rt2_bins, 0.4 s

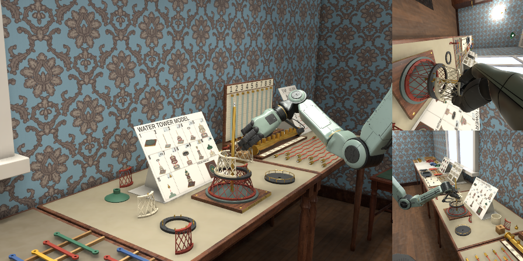R 700 -75 951, 73 13 -67, -14 99 4, 0, tips 20 48 148, 30 64 149, 9 66 149, -14 51 67. Base. Camera -73 1249 1348, 59 -78 -22, -80 -61 1

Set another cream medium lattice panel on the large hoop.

0 136 131 119 129 126 131 255 128 128 128 128 128 128 128 128 128 128 128 128 128 128 128
